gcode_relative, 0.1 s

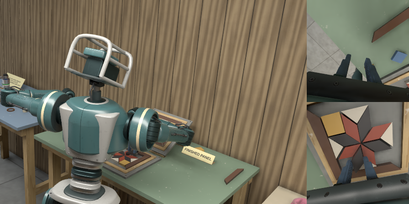R 401 -38 50, -1 0 -100, 34 94 0, 29. L 378 340 97, 0 0 -100, 35 -94 0, 36. Base. Camera -1246 -629 923, 91 27 -32, 31 -95 8

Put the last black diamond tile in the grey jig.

T1 G91 G1 X-0.3 Y0.3 Z-2.7 A0.0 B0.0 C0.0 S26.0
